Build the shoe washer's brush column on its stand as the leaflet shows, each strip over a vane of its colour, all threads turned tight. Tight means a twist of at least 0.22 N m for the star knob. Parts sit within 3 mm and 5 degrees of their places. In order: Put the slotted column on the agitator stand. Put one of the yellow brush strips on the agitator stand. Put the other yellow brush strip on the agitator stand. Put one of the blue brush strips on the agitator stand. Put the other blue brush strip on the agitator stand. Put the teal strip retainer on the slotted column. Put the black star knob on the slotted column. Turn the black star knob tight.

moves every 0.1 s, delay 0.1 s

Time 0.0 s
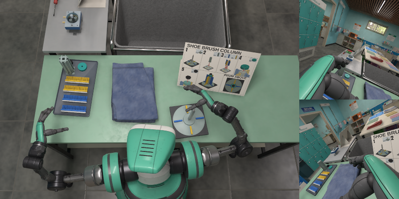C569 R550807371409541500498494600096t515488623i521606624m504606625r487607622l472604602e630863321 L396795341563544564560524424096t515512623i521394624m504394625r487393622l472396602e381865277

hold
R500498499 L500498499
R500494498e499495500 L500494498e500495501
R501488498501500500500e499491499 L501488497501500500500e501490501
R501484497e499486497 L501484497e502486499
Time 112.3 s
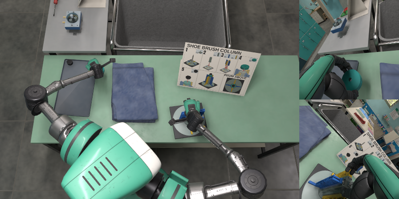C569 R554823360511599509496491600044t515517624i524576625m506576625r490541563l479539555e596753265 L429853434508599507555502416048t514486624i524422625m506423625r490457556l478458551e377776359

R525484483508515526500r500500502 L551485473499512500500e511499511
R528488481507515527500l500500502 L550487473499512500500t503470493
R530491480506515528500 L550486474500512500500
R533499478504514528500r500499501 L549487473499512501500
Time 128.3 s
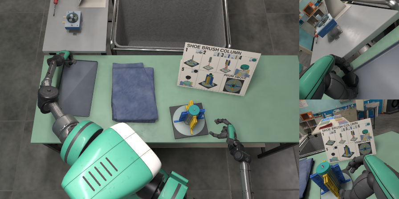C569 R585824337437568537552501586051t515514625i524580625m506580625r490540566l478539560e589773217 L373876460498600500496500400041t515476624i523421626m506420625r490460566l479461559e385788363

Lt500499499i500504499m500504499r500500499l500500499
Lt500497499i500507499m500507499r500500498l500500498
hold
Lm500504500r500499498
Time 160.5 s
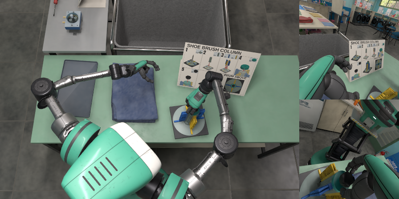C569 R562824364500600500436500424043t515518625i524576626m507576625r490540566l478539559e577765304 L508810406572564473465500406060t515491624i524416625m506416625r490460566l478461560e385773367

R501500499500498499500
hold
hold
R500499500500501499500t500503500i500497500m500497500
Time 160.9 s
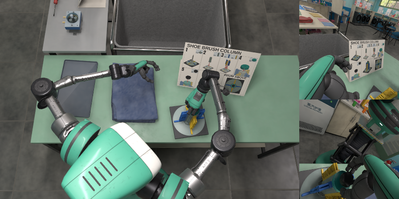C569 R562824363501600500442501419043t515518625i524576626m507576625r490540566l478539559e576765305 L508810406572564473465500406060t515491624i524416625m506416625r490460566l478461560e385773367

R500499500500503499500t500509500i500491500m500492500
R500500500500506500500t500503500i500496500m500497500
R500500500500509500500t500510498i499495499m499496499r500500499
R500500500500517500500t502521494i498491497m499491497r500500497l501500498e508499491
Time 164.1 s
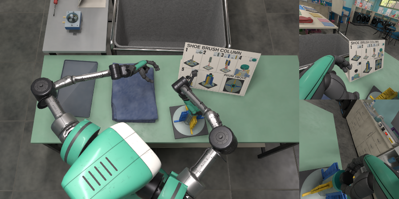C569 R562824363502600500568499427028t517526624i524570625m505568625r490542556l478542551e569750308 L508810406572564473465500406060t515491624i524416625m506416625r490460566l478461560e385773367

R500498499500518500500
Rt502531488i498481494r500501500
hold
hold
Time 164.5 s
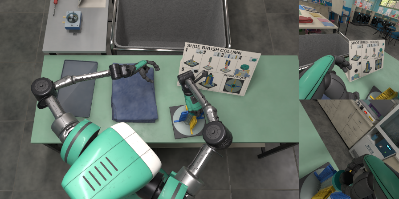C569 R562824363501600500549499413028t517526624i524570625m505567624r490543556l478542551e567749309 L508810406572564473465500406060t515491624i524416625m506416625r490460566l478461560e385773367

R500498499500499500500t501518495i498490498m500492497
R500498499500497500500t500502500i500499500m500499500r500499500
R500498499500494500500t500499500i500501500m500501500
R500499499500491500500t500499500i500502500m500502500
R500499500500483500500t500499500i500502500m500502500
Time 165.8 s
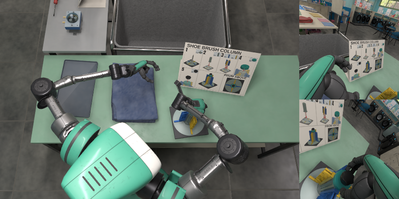C569 R561824363502600499592499538044t515517624i524576626m506576625r490541563l478539558e580738290 L508810406572564473465500406060t515491624i524416625m506416625r490460566l478461560e385773367

R500501500501445501500r500500502
R501500500501445501500r500500502e532526449
R503498500501446500500
R504498500501452500500
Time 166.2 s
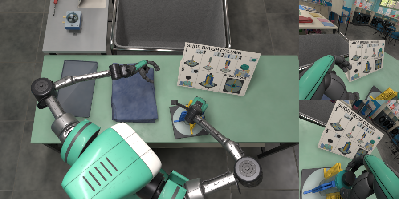C569 R562825363502600499535500594044t515517624i524576626m506576625r490540565l479539559e593747270 L508810406572564473465500406060t515491624i524416625m506416625r490460566l478461560e385773367

R503498501500459501500
R503499501500464501500
R503499502501465501500
R503499502500465501500
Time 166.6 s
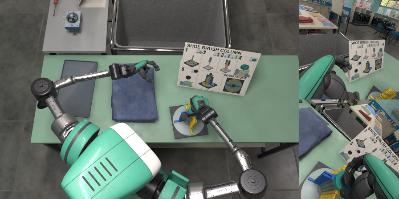C569 R562825363503600499484501599044t515517624i524576626m506576625r490540566l479539559e595750264 L508810406572564473465500406060t515491624i524416625m506416625r490460566l478461560e385773367

R502499501500465501500
R501500501500462501500
R500500501500458500500
R499500501500454500500
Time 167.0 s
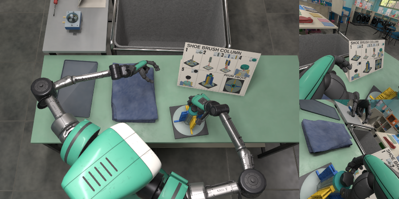C569 R562824363502600500428502570044t515517624i524576626m506576625r490540566l479539559e596760268 L508810406572564473465500406060t515491624i524416625m506416625r490460566l478461560e385773367

R499499501499449500500e490512538
R499500501499445500500
R499500501500444500500
R500501500499444499500e474505550
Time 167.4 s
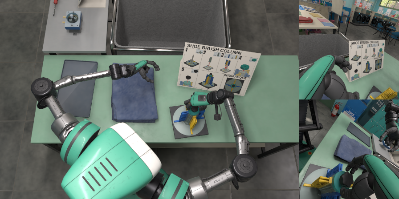C569 R562824364501600501400501499044t515517624i524576626m506576625r490540566l479539559e590765285 L508810406572564473465500406060t515491624i524416625m506416625r490460566l478461560e385773367

R500500500499444499500
R500500500499447499500e469499542
R500500500499452498500
R500499500499464498500
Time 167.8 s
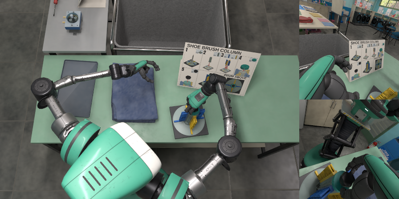C569 R562824364500600501424500435044t515517624i524576626m506576625r490540566l479539559e581766299 L508810406572564473465500406060t515491624i524416625m506416625r490460566l478461560e385773367

R500500500499481498500
hold
hold
hold
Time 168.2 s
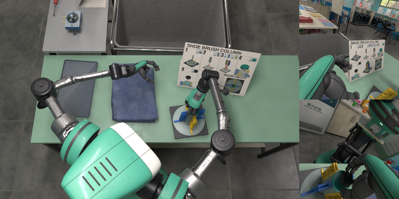C569 R562824364501600500442501418044t515517624i524576626m506576625r490540566l479539559e576765305 L508810406572564473465500406060t515491624i524416625m506416625r490460566l478461560e385773367

hold
R500500500500501500500t500505500i500494500m500496500
R501500499500503500500t500511500i500489500m500490500
R501500499500506500500t500512500i500489500m500489500
R500499500500509500500t500504500i500497500m500496500
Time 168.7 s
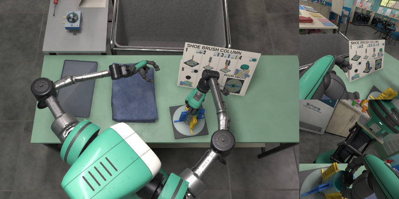C569 R562824364501600500441501420035t515521625i524571626m506572625r490540566l479539559e576765305 L508810406572564473465500406060t515491624i524416625m506416625r490460566l478461560e385773367

R500499500500517500500t501506498i499495498m500498499
R500500500500526500500t502519495i498489497m500493497r500500498l500501498e514499484
R500500500501539500500t504531489i497483495m500487495r500500497l501500497
R500499500501549500500t505534487i497481494m499485494e528497462
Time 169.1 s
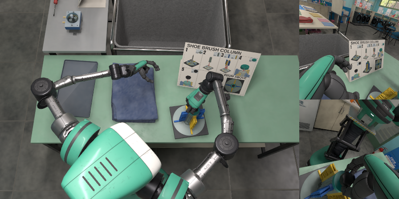C569 R562824364502600500418501442030t514524624i524569626m506568625r490540565l479539558e583766298 L508810406572564473465500406060t515491624i524416625m506416625r490460566l478461560e385773367

R500499499501554501500t505534487i497481494m499485494r500500497l501501497
R500498499501556501500r500500497l501500498e527494450
R500499499501556501500l500500498
R500499499501555501500i497480494r500500497l500500498e517489452
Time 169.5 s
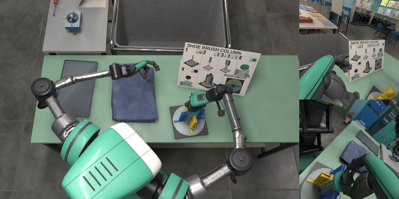C569 R562825364502600499402502519028t514525624i524568626m505568625r490540561l479540555e594764279 L508810406572564473465500406060t515491624i524416625m506416625r490460566l478461560e385773367

R500499499501551501500
R500499499501548500500t506532488i497481494r500501497l500501498e504478471
R499499499501544500500t506531489m500486495l500501498
R499499499501538500500e497472488
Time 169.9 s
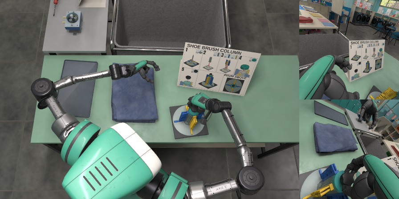C569 R563825363502600499441502581028t514525624i524568626m505568625r490541558l479540553e596755266 L508810406572564473465500406060t515491624i524416625m506416625r490460566l478461560e385773367

R499500499501535500500t506529490i498482495m500487495r500501499l500501499e496478495
R499500498500535500500i498483495l500501499e499494497
R498501498500536500500t506528491r499501499e502509500
R498501499500537499500t507526491r499501499e501511508
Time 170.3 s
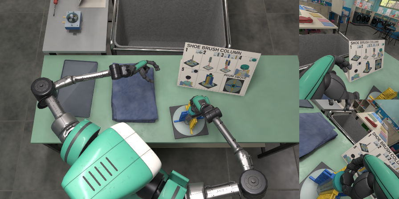C569 R563825363500600500491500600028t513525624i525568626m505568625r490542557l478541551e596752264 L508810406572564473465499406060t515491624i524416625m506416625r490460566l478461560e385773367

R497501499500542499500m500487495
R496502499499549499500r500501499
R496502499499554499500t507528491i497482495m500486495
R496502499499556499500t507530490i496481494m500485494e481494549
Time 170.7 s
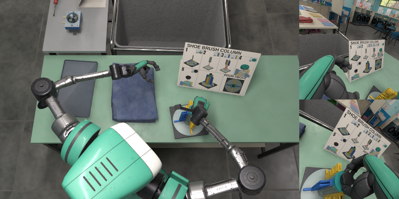C569 R563824363500600500554500584028t513526624i525569626m505569625r490543556l478542551e593753275 L508810406572564473465500406060t515491624i524416625m506416625r490460566l478461560e385773367

R497501499499556499500t507530489i496480494e476496551
R497500500499556499500
R498499500499556499500e474507544
R498499500499556500500e473503538
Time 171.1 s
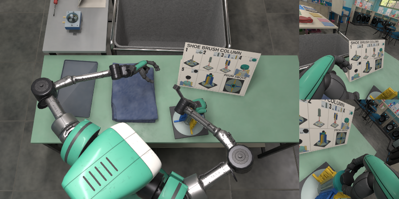C569 R562824363501600501596499527028t514526624i524569626m505568625r490543556l478542551e586752290 L508810406572564473465500406060t515491624i524416625m506416625r490460566l478461560e385773367

R498499500498555500500e469495535
R498499500498555500500e468488529
R499498500499553500500e470488524
R499498500500548500500e478496518
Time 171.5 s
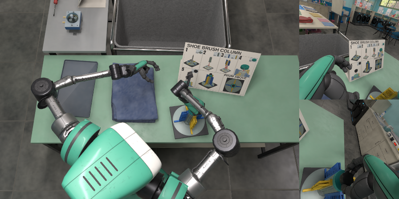C569 R562824363501600500580499440028t516525624i524569626m505568625r490543556l478542551e571750306 L508810406572564473465500406060t515491624i524416625m506416625r490460566l478461560e385773367

R499498500500534500500e486498510
R500498500500516500500
hold
Rt502530489
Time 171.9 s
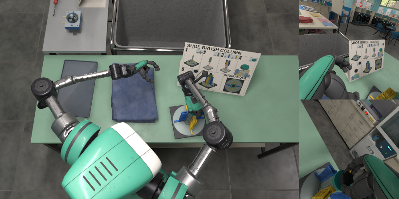C569 R562824363501600500549500413028t516525624i524569626m505567625r490543556l478542551e567749309 L508810406572564473465500406060t515491624i524416625m506416625r490460566l478461560e385773367

hold
hold
R499498499
R499497499
Rt502529490i498480494m501487495
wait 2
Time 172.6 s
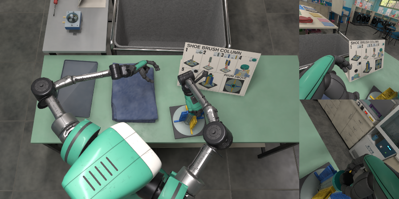C569 R562824363501600500549499413028t516525624i524569626m506568625r490543556l478542551e568749309 L508810406572564473465500406060t515491624i524416625m506416625r490460566l478461560e385773367

R499497500500499500500t500515497i498490498m500493498
R500498500500498500500t500501500i499500500m499500500
R499498500500495500500t500499500i499501500m499501500
R499498500500491500500t500499500i500502500
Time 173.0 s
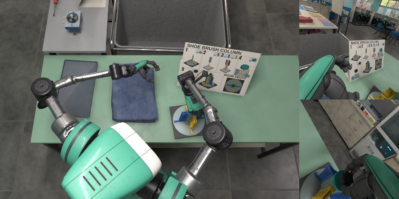C569 R562824363501600500550499414030t516524625i524570626m506568625r490543556l478542551e568749309 L508810406572564473465500406060t515491624i524416625m506416625r490460566l478461560e385773367

R499499499500483500500t500499499i500502499m500502499e501491496
R500500499500474500500t500498499i500502499m500502499
R501500500500463500500t500493500i499506499m500508500r500499504l500499503
R500500500500455500500t499495500i500504499m500506500e509482484
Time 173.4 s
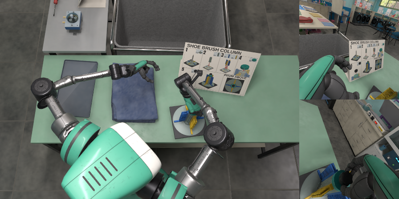C569 R562824363501600500575499434035t516522624i524573626m505571625r490543556l478542551e569745306 L508810406572564473465500406060t515491624i524416625m506416625r490460566l478461560e385773367

R500499499500451499500i500502500m501503500r500498507l501498506
R499500499500450499500m501500500
R499501499499450500500r500500504l500500503e519488472
R499501499500451500500r500500502l500500502
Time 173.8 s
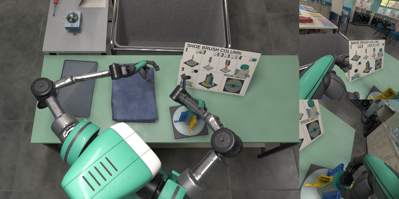C569 R562824364502600500600498501043t515518624i524576625m506576625r490541563l479539557e576738296 L508810406572564473465500406060t515491624i524416625m506416625r490460566l478461560e385773367

R500501499500451500500r500500502l500500502e529505463
R499501499500450500500l501499502e535519458
R500501499500450501500r500500502
R501500500500451501500r500499501e528524455
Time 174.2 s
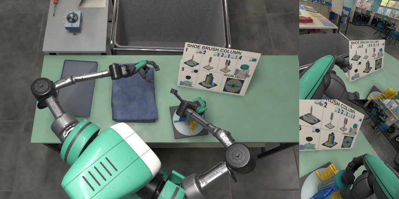C569 R561824363502600499573499568044t515517624i524576625m506576625r490541565l479539559e588743279 L508810406572564473465500406060t515491624i524416625m506416625r490460566l478461560e385773367

R502499500501452500500
R504499500501453500500
R504499501500458501500
R503498502500463501500
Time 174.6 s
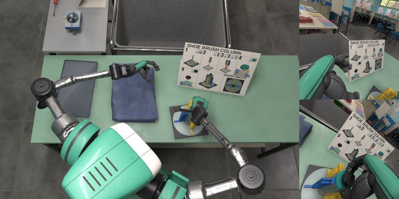C569 R562825363503600499519500598043t515517624i524576625m506576625r490540566l479539559e594749267 L508810406572564473465500406060t515491624i524416625m506416625r490460566l478461560e385773367

R503498502501466501500
R502499502501466501500e506525497
R501500501500464501500e507537501 Le500499500
R501500500500462500500e504539506
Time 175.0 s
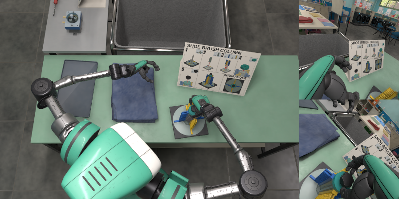C569 R562824364502600500466501594043t515517624i524576625m506576625r490540566l479539559e596754264 L508810406572564473465500406060t515491624i524416625m506416625r490460566l478461560e385773367

R501500500500460500500
R500500500500465500500
R499499500500480500500
R499500500
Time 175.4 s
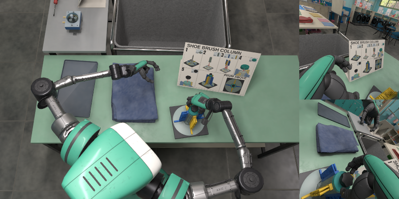C569 R562824364501600500419501559043t515517624i524576625m506576625r490540566l479539559e596767270 L508810406572564473465500406060t515491624i524416625m506416625r490460566l478461560e385773367

hold
hold
hold
hold
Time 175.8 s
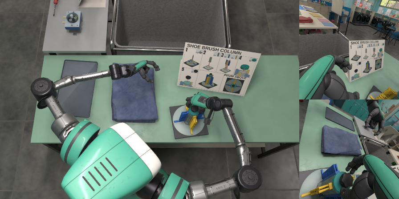C569 R562824363502600500418501557043t515517624i524576625m506576625r490540566l479539559e596767270 L508810406572564473465500406060t515491624i524416625m506416625r490460566l478461560e385773367

R500501500
R501501500
R501501500
hold
hold
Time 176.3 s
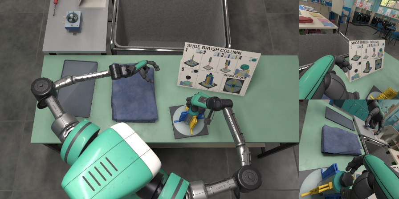C569 R562825364502600500418501558043t515517624i524576625m506576625r490540566l479539559e596767270 L508810406572564473465500406060t515491624i524416625m506416625r490460566l478461560e385773367

R500500500500501500500t500501500i500498500m500499500
R500500500500502500500t500507500i500492500m500493500
R500500499500505500500t500512500i500488500m500488500
R500499499500509500500i500494500
R500499500500517500500t500498500i500499500m500499500
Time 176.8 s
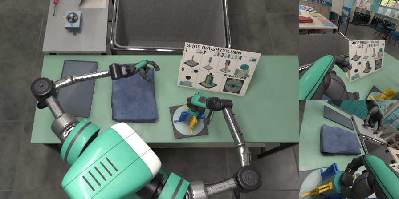C569 R562825364502600500422501562031t515523625i524569626m507569626r490540566l479539559e597767269 L508810406572564473465500406060t515491624i524416625m506416625r490460566l478461560e385773367

R500500500500525500500t502511497i499493498m499496498r500501499l500500499
R500500499500532501500t503524492i498487496m499490495r500500497l500500498e502487485
R500500499501536501500t504534487i497482494m499484493l501500497
R499500499500538500500t504532489r500500497
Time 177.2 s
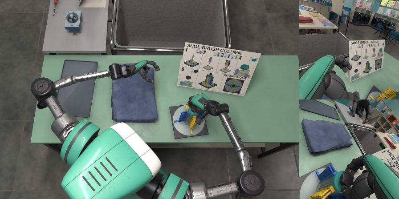C569 R563825364501600500452501588029t514524624i524568625m506568625r490540564l479539558e597762263 L508810406572564473465500406060t515491624i524416625m506416625r490460566l478461560e385772367

R499500499500539500500t505532489i497482495m500484494r500500497l501501497
R499500499500540500500r500500497
R498501499500544500500r500500497l500500498
R498502499500548500500i498481494r500500497l500500498
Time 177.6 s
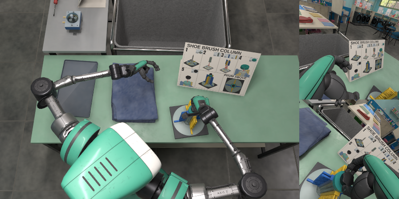C569 R563825364501600500508500600028t514525624i523568626m506568625r490540561l479540555e597760265 L508810406572564473465500406060t515491624i524416625m506416625r490460566l478461560e385772367

R497502499500552500500
R497502499499554500500
R497501499499555500500m499483493r500501498l500501498e481498550
R497500500499555500500
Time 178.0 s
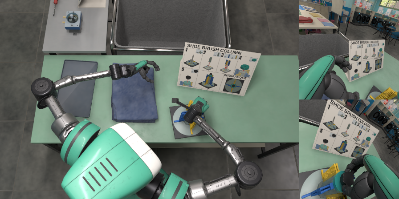C569 R563825364501600501568499573028t513525624i524568626m507568625r490540558l479540553e594760276 L508810406572564473465500406060t515491624i524416625m506416625r490460566l478461560e385772367

R498500500499553500500
R498499499499548500500t507532488r499501499l500501499e477503538
R498499499499542500500e476489532
R498499499499538500500e477480526
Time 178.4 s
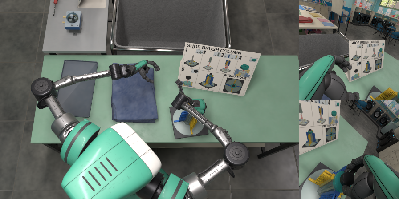C569 R562824364502600501600498498028t512525624i525568626m506568625r490541557l478541551e583759297 L508810406572564473465500406060t515491624i524416625m506416625r490460566l478461560e385773367

R498499499499533501500t509531488r500502499l500501500e477480521
R498499499499528501500e480484517
R498498499499521501500t511531489e485489512
R498498499499511500500
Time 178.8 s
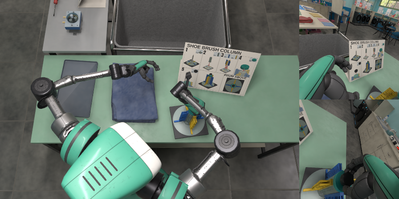C569 R562824364502600501589499455028t511525624i525568626m506568625r490543556l478542551e575752304 L508810406572564473465500406060t515491624i524416625m506416625r490460566l478461560e385773367

Rt512530489i496483494m499484493
R498498499500501501500t512528490m499485494
Rt512527491i496484495
R498498499500503501500t513527491e498497501
